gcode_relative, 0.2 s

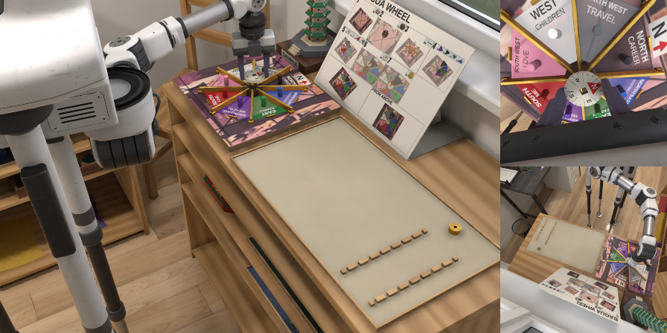R 626 474 83, -1 -1 -100, 99 -17 0, 56. Base. Camera 243 -871 939, 19 74 -65, 96 -29 -4

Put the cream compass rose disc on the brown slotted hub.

G91 G1 X-2.9 Y4.6 Z-3.8 A0.0 B0.0 C0.7 S46.0
